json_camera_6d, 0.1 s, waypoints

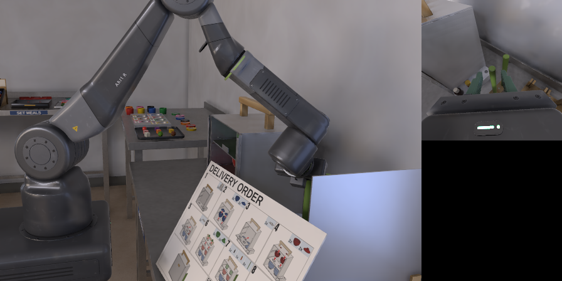R 246 93 956, 37 31 88, 90 13 -43, 41. Base. Camera 1306, 3 -97 -24
{"arm": {"position": [0.246, 0.093, 0.956], "rotation": [0.248, -0.942, 0.227, 0.895, 0.133, -0.425], "gripper": 0.041}, "base": [0.000, 0.000, 0.000]}

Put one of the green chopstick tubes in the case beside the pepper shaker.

{"arm": {"position": [0.256, 0.101, 0.976], "rotation": [0.242, -0.943, 0.228, 0.898, 0.129, -0.420], "gripper": 0.041}, "base": [0.000, -0.001, 0.000]}
